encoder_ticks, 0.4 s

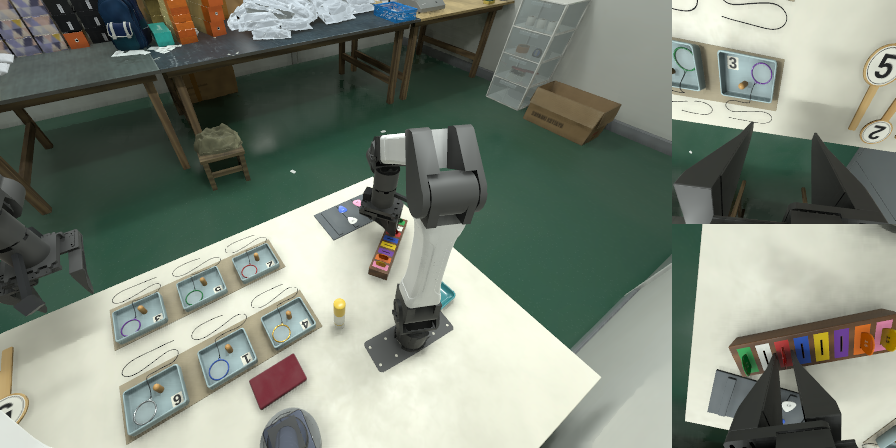R joints -19 8 114 58 90 -58, 304 -425 41, -1 1 -100, -63 78 1, 18. L joints 1 22 76 78 90 4, 399 292 129, 6 0 -100, -5 100 0, 75. Camera -90 -37 644, 60 -32 -74, -47 -88 0
1827,2143,3346,2709,3070,1386,18,2059,2294,2918,2941,3074,2093,75

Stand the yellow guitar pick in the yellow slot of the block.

1830,2100,3299,2789,3070,1395,18,2059,2294,2918,2941,3074,2093,75
